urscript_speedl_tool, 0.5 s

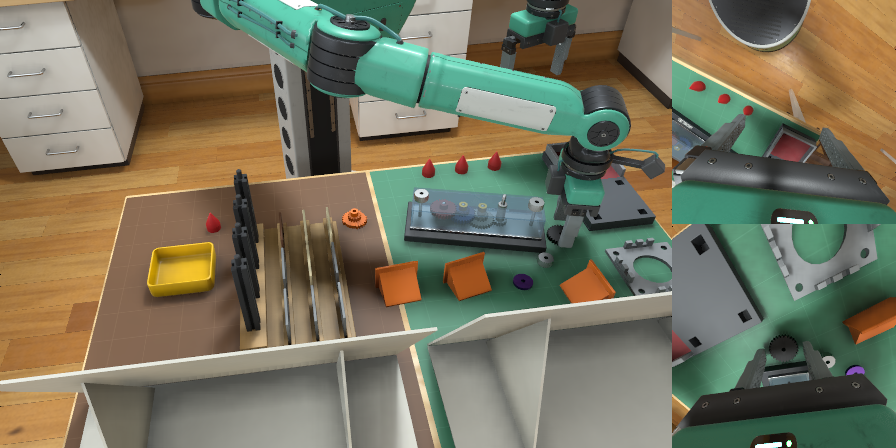R 347 648 669, 0 100 0, -16 0 -99, 54. L 339 520 945, 0 100 0, 90 0 43, 110. Camera 673, -3 68 73, 100 5 0

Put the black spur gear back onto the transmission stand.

speedl(in_tool([0.000, -0.001, 0.022, 0.00, 0.00, 0.00]), a=5) # right
rq_move(129) # right
speedl(in_tool([0.000, 0.000, 0.000, 0.00, 0.00, 0.00]), a=5) # left
rq_move(0) # left
